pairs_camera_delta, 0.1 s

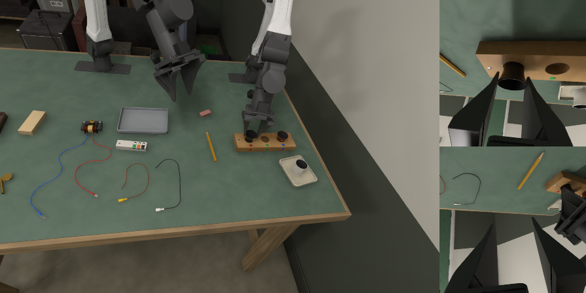R -106 -142 644, 34 89 32, 70 -46 54, 50. L 99 -40 750, -20 93 31, 98 20 4, 37. Camera 1427, 15 -64 -75

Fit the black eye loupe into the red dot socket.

R: position x=+0 y=+0 z=+0 | L: position x=-1 y=+4 z=+4 rotation rx=+0.0 ry=+0.0 rz=-0.1 grip=-3
